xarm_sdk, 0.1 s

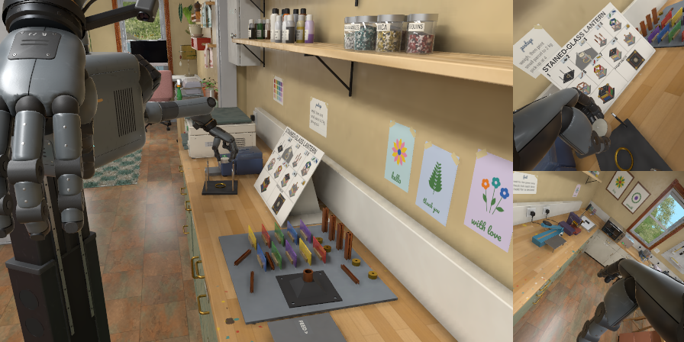R 479 -500 530, -1 0 -100, 50 -87 -1, 96, tips 17 -13 122, 29 106 123, 6 107 125, -18 107 121. L 70 760 150, 1 0 -100, -97 -26 -1, 31, tips 17 -22 123, 25 -68 124, 6 -69 124, -13 -42 57. Base. Camera 740 -762 660, -31 89 -32, 94 33 0
right.set_servo_cartesian([478.7, -499.7, 530.2, -179.7, 0.4, 30.1])
right.set_gripper_position(850)
right.move_thumb(16.9, -12.7, 121.9)
right.move_index(29.1, 106.0, 123.5)
right.move_middle(5.6, 107.0, 124.6)
right.move_ring(-18.0, 106.8, 121.1)
left.set_servo_cartesian([70.0, 760.4, 149.7, -179.7, -0.4, -75.0])
left.set_gripper_position(271)
left.move_thumb(16.7, -21.7, 123.4)
left.move_index(25.5, -68.5, 124.4)
left.move_middle(5.6, -69.1, 124.4)
left.move_ring(-13.5, -42.2, 57.1)
base.move(0.0, 0.0, 0.0)

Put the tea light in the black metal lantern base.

right.set_servo_cartesian([479.1, -500.1, 529.8, -179.7, 0.5, 30.1])
right.move_thumb(16.8, -12.7, 121.9)
left.set_servo_cartesian([45.5, 771.9, 146.6, -179.7, 0.1, -70.5])
left.set_gripper_position(142)
left.move_thumb(18.5, -36.8, 120.3)
left.move_index(24.5, -60.0, 122.4)
left.move_middle(5.6, -61.7, 122.2)
left.move_ring(-13.2, -41.4, 57.5)
